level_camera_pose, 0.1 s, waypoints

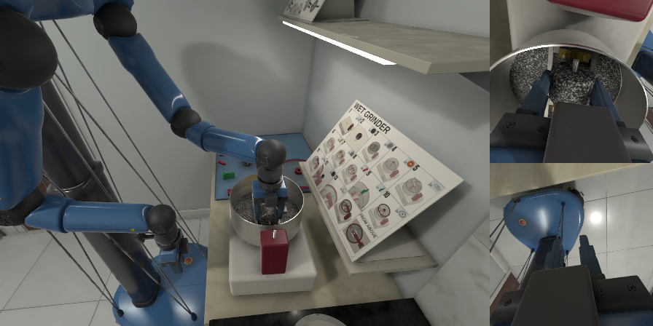R -237 683 386, -1 100 0, 8 0 -100, 26. L 53 544 466, -1 100 -1, -100 -1 -5, 59. Base. Camera 758, -2 59 80, 100 4 0
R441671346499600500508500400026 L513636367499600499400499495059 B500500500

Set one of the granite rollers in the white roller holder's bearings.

R441671347 L513639367499600499400499495049
